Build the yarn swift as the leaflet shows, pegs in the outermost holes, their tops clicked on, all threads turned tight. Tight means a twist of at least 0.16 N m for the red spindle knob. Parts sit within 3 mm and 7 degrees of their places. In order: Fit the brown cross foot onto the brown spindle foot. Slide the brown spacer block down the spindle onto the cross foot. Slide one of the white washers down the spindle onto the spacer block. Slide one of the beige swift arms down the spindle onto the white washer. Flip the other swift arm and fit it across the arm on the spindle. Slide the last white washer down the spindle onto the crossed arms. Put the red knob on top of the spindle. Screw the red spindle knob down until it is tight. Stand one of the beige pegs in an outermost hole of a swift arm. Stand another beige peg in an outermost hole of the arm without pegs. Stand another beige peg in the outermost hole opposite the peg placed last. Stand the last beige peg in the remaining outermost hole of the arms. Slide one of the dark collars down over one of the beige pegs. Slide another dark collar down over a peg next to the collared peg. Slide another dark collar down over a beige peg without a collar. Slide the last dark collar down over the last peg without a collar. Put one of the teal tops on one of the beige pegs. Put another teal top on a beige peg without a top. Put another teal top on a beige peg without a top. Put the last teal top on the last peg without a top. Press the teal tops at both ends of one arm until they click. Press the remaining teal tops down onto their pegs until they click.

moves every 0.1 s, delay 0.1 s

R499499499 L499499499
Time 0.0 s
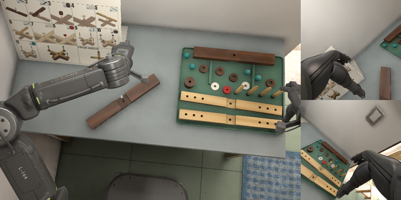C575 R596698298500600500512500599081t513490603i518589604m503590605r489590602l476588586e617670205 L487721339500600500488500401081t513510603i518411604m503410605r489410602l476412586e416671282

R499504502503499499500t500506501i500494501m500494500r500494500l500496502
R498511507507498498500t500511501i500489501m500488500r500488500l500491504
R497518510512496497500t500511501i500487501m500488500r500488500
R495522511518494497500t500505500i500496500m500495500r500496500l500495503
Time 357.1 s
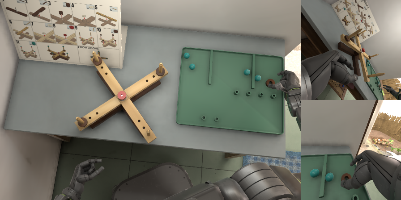C575 R624768340465588531566500575031t513509605i512569606m506536562r492533555l482532550e618694243 L461756261591499540536459416008t512475605i513446606m506463562r492467555l482467550e432708161

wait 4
R499506500
R499513500
R499520500500500501500
R499523500
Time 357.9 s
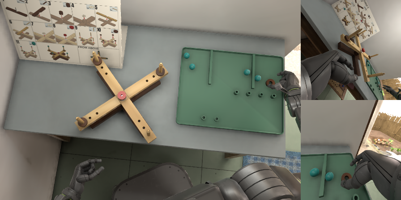C575 R623770340465589531567500575031t513509605i512569606m506536562r492533555l482532550e618695244 L461756261591499540536459416008t512475605i513446606m506463562r492467555l482467550e432708161

R500522500
R500518499
R500511500
R499506499
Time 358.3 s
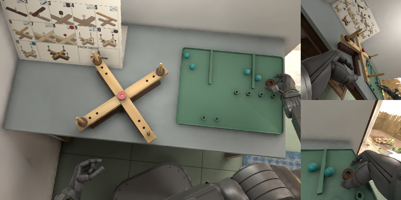C575 R623777340464588531566500575031t513509605i512569606m506536562r492533555l482532550e616697247 L461756261591499540536459416008t512475605i513446606m506463562r492467555l482467550e432708161

hold
hold
hold
Rt500502500i501498500
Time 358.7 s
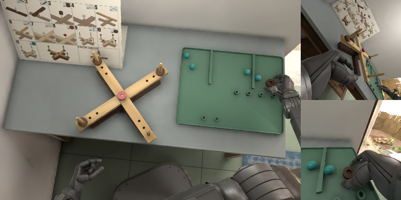C575 R623778340465588531567500575030t513510605i513569606m506536562r492533555l482532550e615698248 L461756261591499540536459416008t512475605i513446606m506463562r492467555l482467550e432708161

Rt499504500i500496500
Rt500504500
Rt500504500i500495500
Rt500504500i500495500
Rt500504500i500494500
Rt500505500i500493500
Rt500505500i500493500
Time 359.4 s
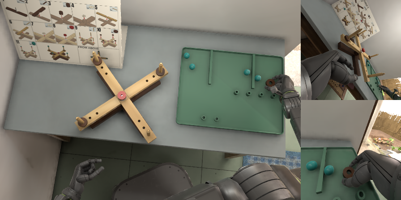C575 R623778340465588531567500575021t513515605i513562606m506536562r492533555l482532550e615698248 L461756261591499540536459416008t512475605i513446606m506463562r492467555l482467550e432708161

Rt499505500i500493500
Rt500505499i501493498l500500499
R500500499t501512497i502487496m500500498r500501498l500500498
Rt502519495i503481494m500500497r500500497
